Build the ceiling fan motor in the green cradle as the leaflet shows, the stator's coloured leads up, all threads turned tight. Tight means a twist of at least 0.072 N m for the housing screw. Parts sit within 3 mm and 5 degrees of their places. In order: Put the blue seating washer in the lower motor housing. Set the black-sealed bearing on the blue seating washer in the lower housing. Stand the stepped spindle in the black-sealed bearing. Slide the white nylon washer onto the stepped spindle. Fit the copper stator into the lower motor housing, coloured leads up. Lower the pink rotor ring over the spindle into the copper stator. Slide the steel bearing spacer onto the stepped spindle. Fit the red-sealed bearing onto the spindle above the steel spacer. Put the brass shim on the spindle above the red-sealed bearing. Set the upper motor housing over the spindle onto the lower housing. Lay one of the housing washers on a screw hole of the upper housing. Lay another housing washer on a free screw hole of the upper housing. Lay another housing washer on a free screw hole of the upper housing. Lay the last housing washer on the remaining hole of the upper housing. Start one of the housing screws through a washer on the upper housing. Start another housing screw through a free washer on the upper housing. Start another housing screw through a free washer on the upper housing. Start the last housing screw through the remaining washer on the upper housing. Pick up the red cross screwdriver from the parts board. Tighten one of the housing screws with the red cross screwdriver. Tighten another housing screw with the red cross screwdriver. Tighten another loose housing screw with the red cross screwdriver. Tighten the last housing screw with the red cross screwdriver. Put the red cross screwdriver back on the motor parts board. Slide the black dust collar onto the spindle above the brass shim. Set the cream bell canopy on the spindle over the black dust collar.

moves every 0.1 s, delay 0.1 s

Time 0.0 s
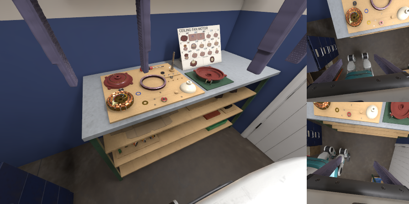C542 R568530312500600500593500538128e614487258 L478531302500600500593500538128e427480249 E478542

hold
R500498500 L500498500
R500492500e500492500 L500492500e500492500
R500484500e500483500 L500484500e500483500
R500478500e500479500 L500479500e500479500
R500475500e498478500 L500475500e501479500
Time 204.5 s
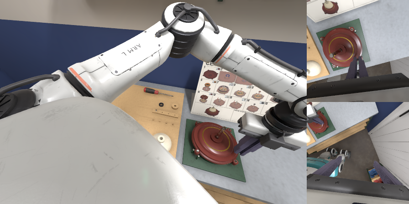C545 R599529191500600500565500424128e563486130 L579611289499600500593500463008e515521320 E549546

L503504498
hold
hold
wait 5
L497506495
L496511490
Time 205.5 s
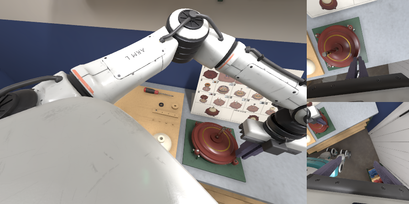C545 R599529191500600500565500424128e563486130 L580612288500600500594500465008e516522320 E549546

L497508492
L499503497
L500504499
L500506500
L500504500
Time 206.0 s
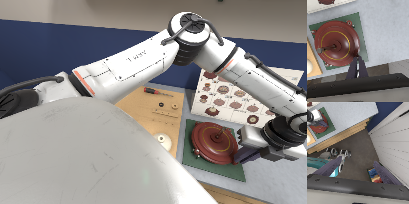C545 R599529191500600500565500424128e563486130 L579616285500600500594500465008e516524319 E549546

hold
L500504500
hold
L500503500
L500501500
L500498500
L500497500
hold
L501499501
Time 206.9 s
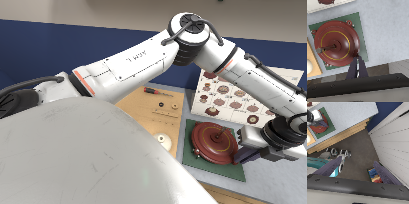C545 R599529191500600500565500424128e563486130 L579615285500600500594500465008e516523319 E549546

L501500502
hold
hold
L500503500
L500506500
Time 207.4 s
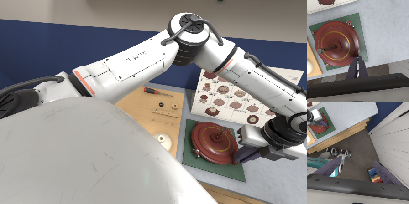C545 R599529191500600500565500424128e563486130 L579616286500600500594500465008e516524319 E549546

L500505500
hold
hold
L500503499
L499506499500504500500e502501498
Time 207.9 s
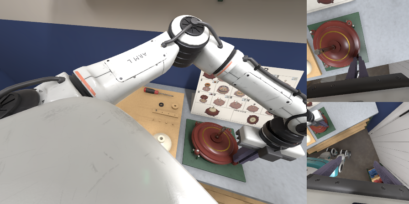C545 R599529191500600500565500424128e563486130 L579618286500600500594500465008e516525319 E549546

L499505499500523500500e502503499
L500501500500543500500e500506502
L500500500500552500500
L499500500500554500500e499506503
L499500500500554501500
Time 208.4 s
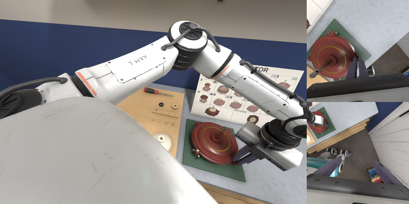C545 R599529191500600500565500424128e563486130 L579619285501600500543500410008e516527320 E549546

L499500500500553501500
L499500501500553500500e499504502
L499500501500554500500
L499500501501554500500
L499500501501554500500e500504501
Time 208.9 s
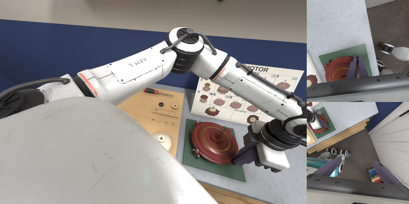C545 R599529191500600500565500424128e563486130 L579619285500600500445500417008e516531321 E549546

L499500502501554500500
L499500502500553500500e500503501
L500500502500553500500
L500500502501554500500
L500500502501554500500e500502500
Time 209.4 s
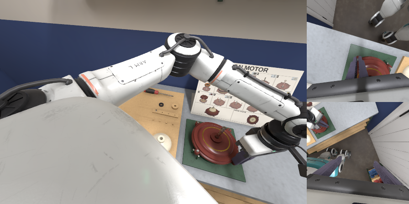C545 R599529191500600500565500424128e563487130 L578619285500600499400500506008e516534322 E549546

L500500502501553500500
L501500502500553500500e500501500
L501500502500550500500
L501500502500531499500
hold
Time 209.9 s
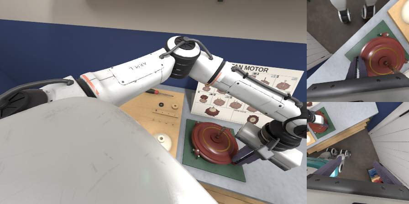C545 R599529191500600500565500424128e563486130 L578619285499600499441500581008e515535322 E549546

L501500502501501499500
hold
hold
L501500502500499500510
L501500501500499500509
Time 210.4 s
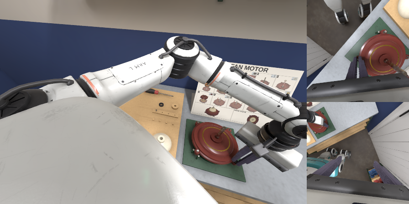C545 R599529191500600500565500424128e563486130 L578619285500600499442500582007e515535322 E549546

hold
hold
hold
hold
L500498501
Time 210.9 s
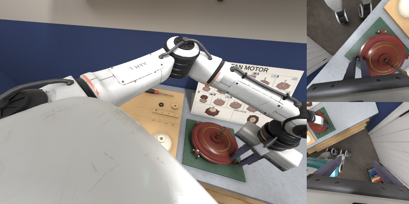C545 R599529191500600500565500424128e563486130 L579619285500600500442500581016e515535322 E549546

L498487502500497500500
L495474504500493500500
L491468507500488500500e489479509
L488467511500484500500e487477510
L486468513500482500500
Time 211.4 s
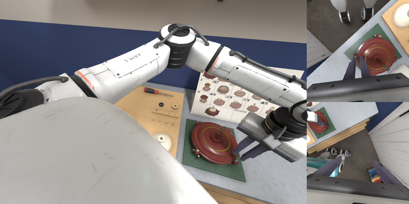C545 R599529191500600500565500424128e563486130 L575605289501600500428500570016e511526326 E549546

L484469514500481501500
L481474517500481501500
L478480521500482501500
L478486521499482501500e475488515
L479490520500482500500
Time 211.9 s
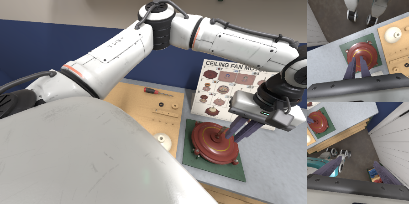C545 R599529191500600500565500424128e563486130 L564592299500600500408500540016e498518334 E549546

L478494520500482500500
L476496522500482501500
L474498524500482501500
L472499525500482501503
L472500526500482501500e468497511
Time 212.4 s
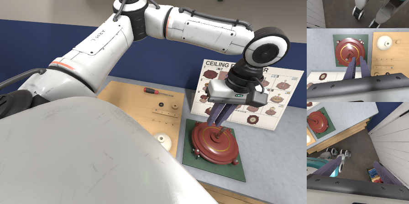C545 R599529191500600500565500424128e563486130 L550590311500600500400500506016e482517343 E549546

L472500526500482501500
L472501526500482500500
L472502526500482500500
L473504525500482501500
L474506524500482501500
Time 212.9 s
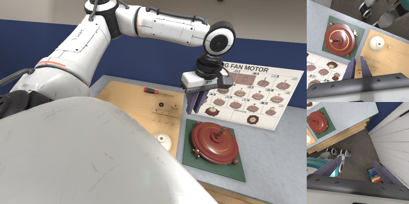C545 R599529191500600500565500424128e563486130 L535591326501600499404500471019e463518347 E549546

L475509523500482501500e473504502
L475512523500482501500
L477514522501482500500
L477517521501482500500
L477519521500482501500
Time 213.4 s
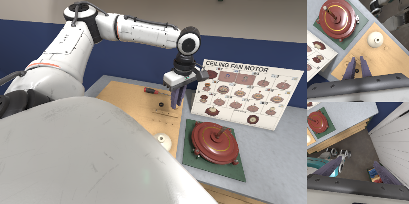C545 R599529191500600500565500424128e563486130 L521598338500600500421500439019e447523348 E549546

L478521521500482501500
L480524520500482500500
L480526518500482500500
L480526518501482500500
L480526518501483500500e485508497
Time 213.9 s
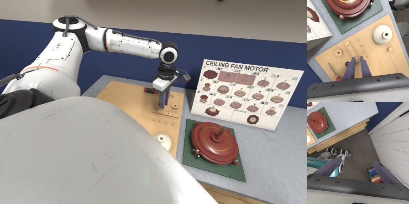C545 R599529191500600500565500424128e563486130 L509612349500600500447500415019e436530347 E549546

L482524517500484500500e488507497
L485520515500486500500e489505497
L491511508500492500500
hold
L500500500
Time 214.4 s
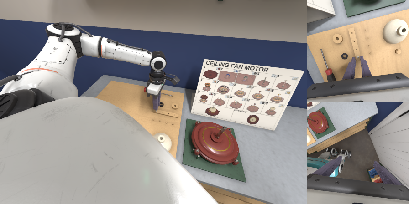C545 R599528191500600500565500424128e563486130 L503620355500600500465500406019e431532346 E549546

L500500500
hold
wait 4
L500509499
L500516499
L500515499
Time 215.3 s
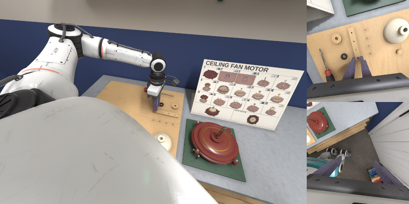C545 R599529191500600500565500424128e563486130 L503624355500600500464500407019e432533346 E549546

L501510500
L500505500
hold
hold
L500500500500500500481
hold
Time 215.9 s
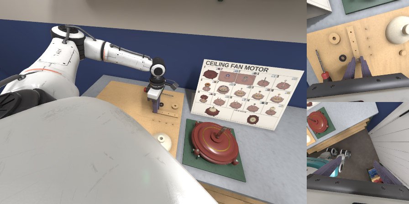C545 R599529191500600500565500424128e563486130 L503626355500600500464500407019e433534347 E549546

hold
hold
hold
hold
hold
hold
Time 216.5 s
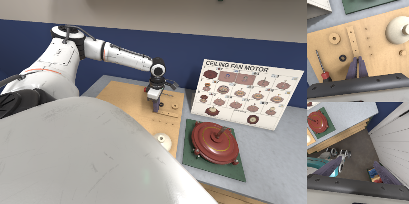C545 R599529191500600500565500424128e563486130 L503626355500600500464500407008e433534347 E549546

L501490500
L503481499500499500500
L510481496500493500500
L517486493500486500500
L522488492500483500500
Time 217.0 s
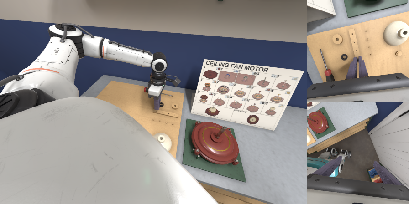C545 R599528191500600500565500424128e563486130 L506620354500600500472500404008e435532347 E549546

L524489491500483500500
L525489491500483500500e524490504
L525490491500482500500
L525490491500482500500
L526491490500482499500
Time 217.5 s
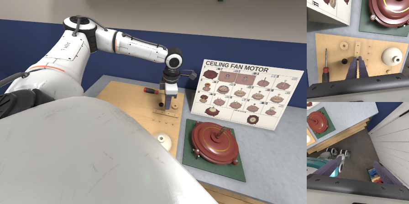C545 R599529191500600500565500424128e563486130 L520614349500600500506500400008e448528349 E549546

L526493490500482499500
L526494489500482500500
L526495490500482500500
L525497491500483499500
L524498491499483499500e524495497
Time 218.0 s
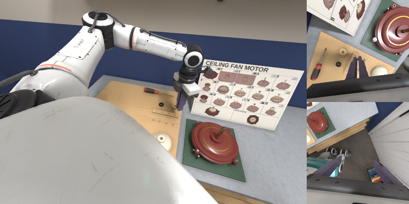C545 R599529191500600500565500424128e563486130 L534610343500600500540500408008e463526349 E549546

L525498491500482500500
L526498491500482500500
L526500490500482499500
L527500490500482499500
L528500490500483499500
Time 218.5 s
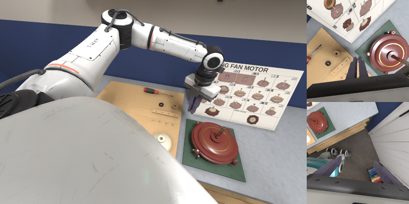C545 R599529191500600500565500424128e563486130 L548610338500600500569500427008e477525346 E549546

L528501489500483500500
L528501489500482500500e529498488
L528501490500482499500
L527501490500482499500
L525502490500482499500
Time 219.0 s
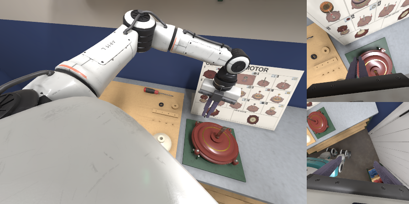C545 R599529191500600500565500424128e563486130 L564610332500600499589500455008e493525340 E549546

L525502491501483500500
L525502491500483500500
L525502490500482499500
L525503491501482499500
L526503491501483499500
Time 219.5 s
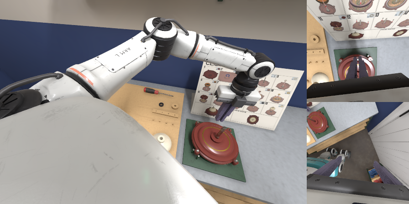C545 R599529191500600500565500424128e563486130 L578611327500600500599500488008e506528331 E549546

L524502491500484499500
L520502492500487500500
L511502496500493500500
hold
L500500501
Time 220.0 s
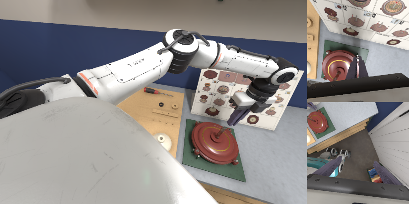C545 R599529191500600500565500424128e563486130 L588612323500600500599500511008e514531324 E549546

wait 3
L500500500
hold
hold
L501506493e502498497
L501511488
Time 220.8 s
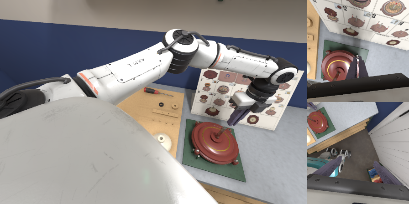C545 R599529191500600500565500424128e563486130 L588613322500600500599500511008e514531323 E549546

L501508491
L500504497
L500504499500499500500
L500506500
L500505500
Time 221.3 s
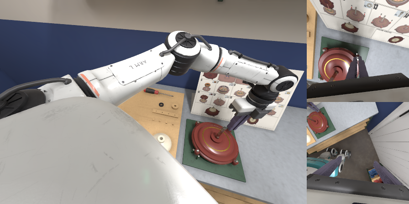C545 R599529191500600500565500424128e563486130 L588617320500600500599500512008e515533322 E549546

hold
hold
hold
L500502500
L500505500500504500500
L500504500500523500500
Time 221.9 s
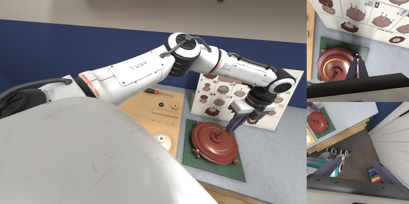C545 R599529191500600500565500424128e563486130 L588619320500600500600500509008e515534322 E549546

L500501500500544500500
L500501500500552500500e500504501
L500500500500553500500
L500500500500554500500e500503501
L500500500500554501500
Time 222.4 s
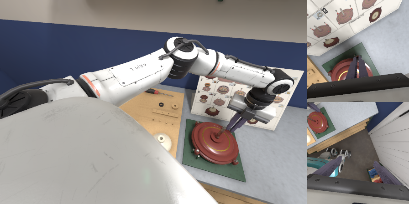C545 R599529191500600500565500424128e563486130 L588619320500600500566500424008e515536323 E549546

L499500500500554501500e500501499
L499500500500553500500
L499500500500553500500
L499500500500554500500e500502501
L499500500500554500500
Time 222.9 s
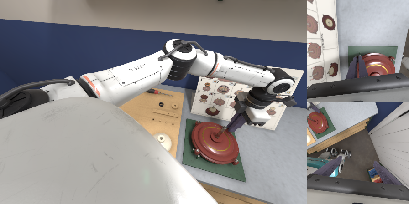C545 R599529191500600500565500424128e563486130 L588619320500600500469500405008e514537323 E549546

L499500500500554500500
L500500500500554500500e501502500
L500500501501554500500
L500500501501554500500
L500500501500553500500e501500500
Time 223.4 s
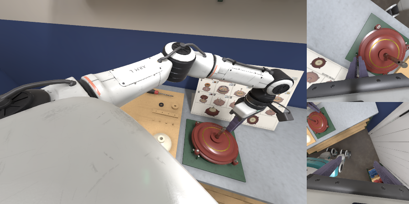C545 R599529191500600500565500424128e563487130 L588619320500600500402500479008e514539324 E549546

L500500501500553500500
L500500501501550500500
L500500501500531500500
L500500501500510500500
hold
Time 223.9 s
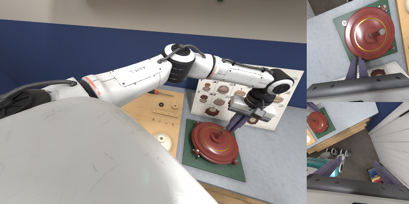C545 R599529191500600500565500424128e563486130 L588619320500600500411500546008e514539324 E549546

hold
L500500501500500500510
L500500501500500500508
hold
hold
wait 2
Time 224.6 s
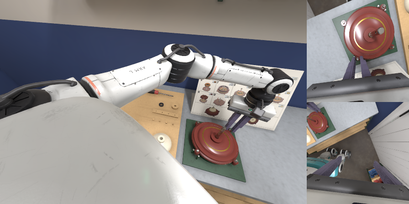C545 R599529191500600500565500424128e563486130 L588619320500600500411500546016e514539324 E549546

L500496499
L500490499
L500489499500490500500
Re500500500 L500495500500470500500e500493500
L500499500500457500500e501493499
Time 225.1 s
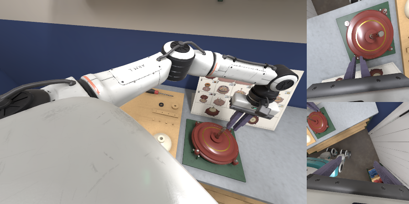C545 R599529191500600500565500424128e563486130 L588615320500600500403500526016e514537324 E549546

L501500500500454500500
L500500500500453500500
L500500500500453500500
L500500500500453500500e501497499
L500500500500453500500
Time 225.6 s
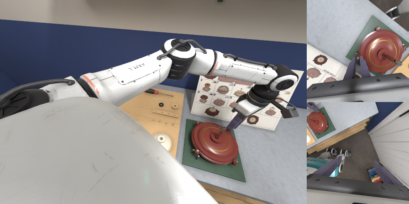C545 R599529191500600500565500424128e563487130 L588616320500600500420500440016e514536324 E549546

L500500500500453500500
L500500500500453500500
L499500500500453500500e502496499
L500500500500453500500
L500500500500453500500
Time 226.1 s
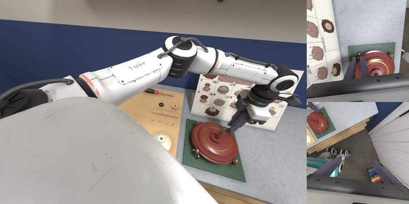C545 R599529191500600500565500424128e563487130 L588615320500600500498500400016e514535323 E549546

L500500500499453500500e501497499
L496500504499461499503
L487498510498474498500
L480498516497482496506
L477497519496484495500
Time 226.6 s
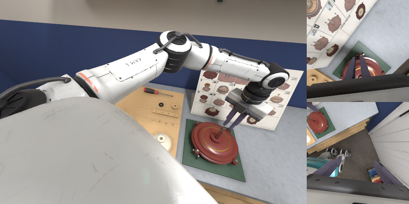C545 R599529191500600500565500424128e563487130 L583615324504600498558496419022e507532330 E549546

L476497519496483495500
L476497519496483496500e464494523
L476498520496483496505e466492519
L476498520496483496500e465494517
L476498520496483496503e463500516
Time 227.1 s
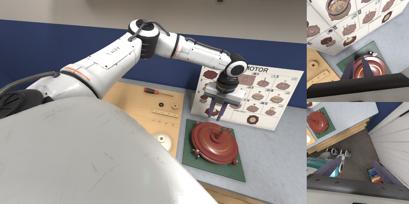C545 R599529191500600500565500424128e563487130 L570614335514599494580485443027e487529343 E549546

L477497521497483495500e462501514
L476498520496483496503e464500511
L476498520495483496500e464501509
L476499520494484496500e465502507
L476500519493484497500
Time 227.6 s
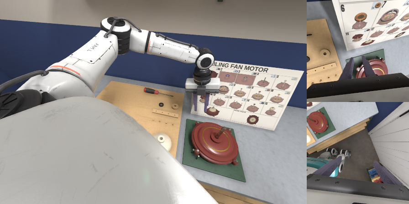C545 R599529191500600500565500424128e563487130 L556613346525596492593473473033e466530349 E549546

L476499519492484497505
L476499519492484497500
L476499520492484497500
L476499520492484497500
L476500520492484497505
